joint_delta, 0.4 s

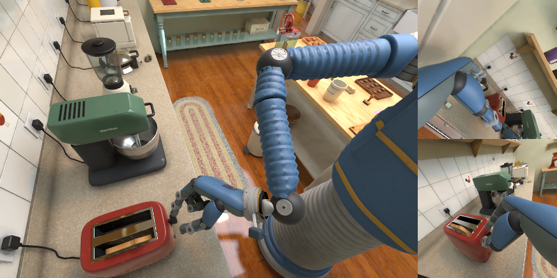R joints 85 21 74 94 30 97 -9, 840 -147 218, 70 12 -71, 23 -97 6, 13, tips 26 47 198, 28 103 200, 11 70 120, -19 65 107. L joints 126 62 36 121 -13 22 31, 738 232 409, 40 -89 -20, -85 -45 29, 154, tips 26 17 196, 37 -167 198, 7 -168 200, -22 -169 194. Torso joints 469. Camera 850 16 836, -25 -55 -80, -94 33 7

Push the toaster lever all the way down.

R467491489473472478511501t500500500i499500499m500500499r500500500 L499500501499499500500500
